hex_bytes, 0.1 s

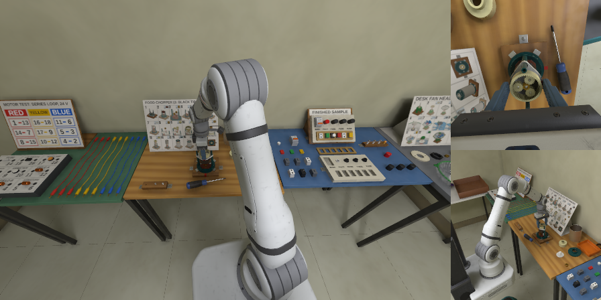R -106 583 565, 0 100 0, 4 0 -100, 61. Base. Camera 710, 0 71 71, 100 0 0

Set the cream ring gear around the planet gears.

8007FF7E88008008005EB800800800
